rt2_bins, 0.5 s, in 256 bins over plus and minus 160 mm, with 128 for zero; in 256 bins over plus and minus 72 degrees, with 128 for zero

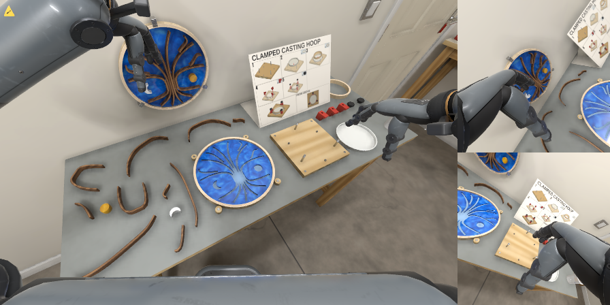R 423 -360 260, 0 -1 -100, 96 26 0, 96, tips 17 -13 122, 29 106 123, 6 107 125, -18 107 121. L 537 182 375, 0 0 -100, -100 0 0, 96, tips 17 13 122, 29 -106 123, 6 -107 125, -18 -107 121. Base. Camera 124 -1 609, 59 -1 -81, -2 -100 0

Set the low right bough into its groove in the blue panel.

0 128 128 128 128 128 128 0 128 128 128 128 128 128 128 128 128 128 128 128 128 128 128 128 128 128 0 128 128 128 128 128 128 128 128 128 128 128 128 128 128 156
